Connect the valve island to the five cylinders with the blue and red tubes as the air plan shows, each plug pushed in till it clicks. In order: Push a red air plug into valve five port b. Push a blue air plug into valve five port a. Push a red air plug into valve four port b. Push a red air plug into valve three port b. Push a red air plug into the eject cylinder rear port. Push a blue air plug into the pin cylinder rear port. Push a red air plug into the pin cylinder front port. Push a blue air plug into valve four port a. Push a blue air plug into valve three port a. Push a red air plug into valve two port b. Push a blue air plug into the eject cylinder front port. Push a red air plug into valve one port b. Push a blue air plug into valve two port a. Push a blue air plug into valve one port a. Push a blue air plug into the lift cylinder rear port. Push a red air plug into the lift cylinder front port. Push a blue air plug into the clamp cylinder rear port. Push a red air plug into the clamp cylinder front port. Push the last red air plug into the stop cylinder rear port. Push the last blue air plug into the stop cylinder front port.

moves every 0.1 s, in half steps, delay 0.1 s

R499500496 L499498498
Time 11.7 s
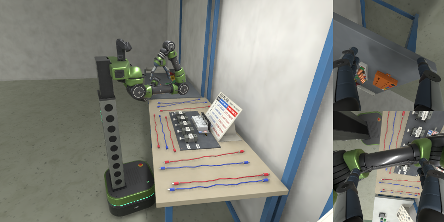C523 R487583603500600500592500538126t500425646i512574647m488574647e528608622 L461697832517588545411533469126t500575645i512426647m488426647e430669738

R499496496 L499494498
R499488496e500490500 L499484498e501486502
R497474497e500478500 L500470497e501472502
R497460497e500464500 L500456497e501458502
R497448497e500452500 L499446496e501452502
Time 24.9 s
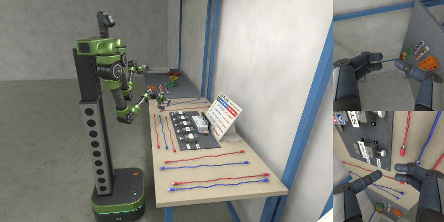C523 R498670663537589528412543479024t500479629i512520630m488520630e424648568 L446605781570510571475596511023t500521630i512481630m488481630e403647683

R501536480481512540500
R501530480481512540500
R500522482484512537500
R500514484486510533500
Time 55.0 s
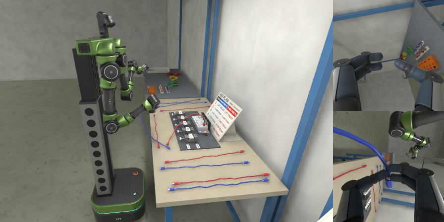C523 R463645619467517593488402514002t500490629i512508631m488510630e403651541 L446605781570510570475596511023t500521630i512481630m488481630e403647683

R599504489514526535500
R597502487513524536500
R596498486512524535500
R596496483512524535500
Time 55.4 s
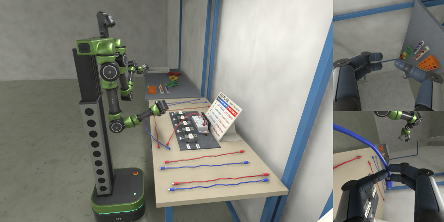C523 R481645618480503598512401505002t500490629i512508631m488510630e413651545 L446605781570510570475596511023t500521630i512481630m488481630e403647683

R594494480512526535500
R594494477510526536500
R591492474510526536500
R593492473510526536500
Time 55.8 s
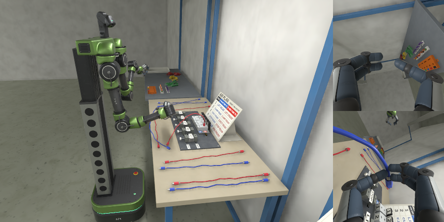C523 R499644615496493600534406495002t500490629i512508631m488510630e423651546 L446605781570510570475596511023t500521630i512481630m488481630e403647683

R591492471510526536500
R591490471510526536500
R591490471510526536500
R593490470511526538500
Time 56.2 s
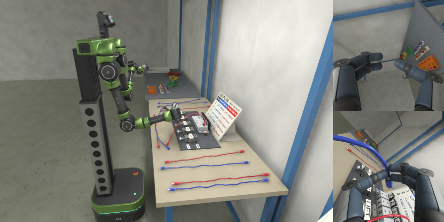C523 R516643610513488598552416483002t500490629i512508631m488510630e432649546 L446605781570510570475596511023t500521630i512481630m488481630e403647683

R591492471511526538500
R590494470510524536500
R590498470510524536500
R589500471510526536500
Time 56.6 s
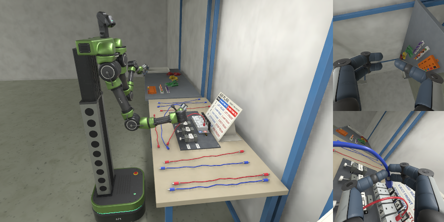C523 R534642605531487594566432468002t500490629i512508631m488510630e441647545 L446605781570510570475596511023t500521630i512481630m488481630e403647683

R588506474510526536500
R585512477510526536500
R582520479512526535500
R579528482510526536500i500496498
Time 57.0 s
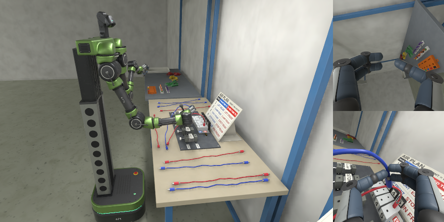C523 R550643600548490587573450454002t500490629i512508631m488510631e449644544 L446605781570510570475596511023t500521630i512481630m488481630e403647683

R572536486510526536500t500505497m500496498
R563542491510526536500t500506497
R547554496509526538500t500507496i500495497m500495497
R534562500509526538500i500494497
